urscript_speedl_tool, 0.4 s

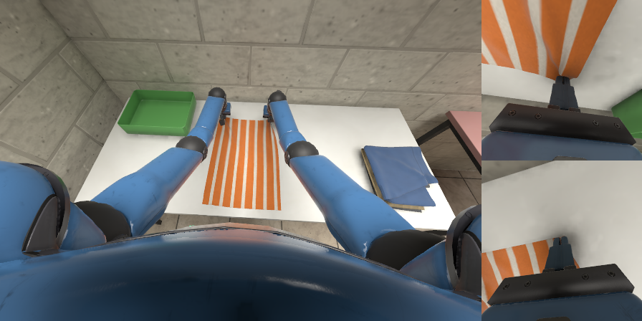R 166 729 651, 4 93 36, 99 0 -11, 3. L -97 729 676, 3 93 36, -100 0 7, 2. Base. Head 5 62. Camera 764, 0 88 47, 100 0 0

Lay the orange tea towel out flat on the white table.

speedl(in_tool([-0.008, 0.000, 0.023, 0.00, 0.00, 0.00]), a=5) # right
rq_move(245) # right
speedl(in_tool([0.007, 0.000, 0.023, 0.00, 0.00, 0.00]), a=5) # left
rq_move(251) # left
set_base([0.000, 0.000, 0.000])
set_head([0.00, 0.00])
